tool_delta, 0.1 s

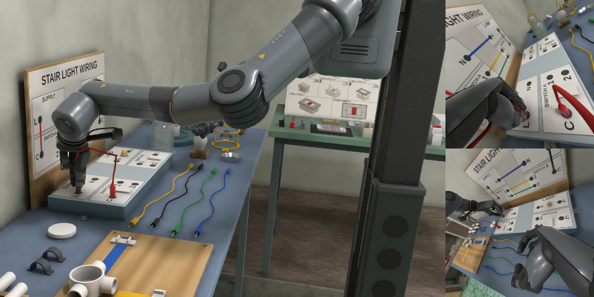R -20 362 1321, 19 39 -90, -89 46 2, 11, tips 17 27 108, 26 65 109, 6 44 75, -13 40 66. L -312 445 1104, -4 100 5, 33 6 -94, 0, tips 17 -39 123, 24 -56 125, 6 -53 123, -14 -43 56. Base. Camera 1366, 2 30 95, 100 -6 0

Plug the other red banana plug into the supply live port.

R501502500500500500499t500500500i500500500m500500500r500500499 L502505514499501500500t504473487i499517493m500513493r500500500
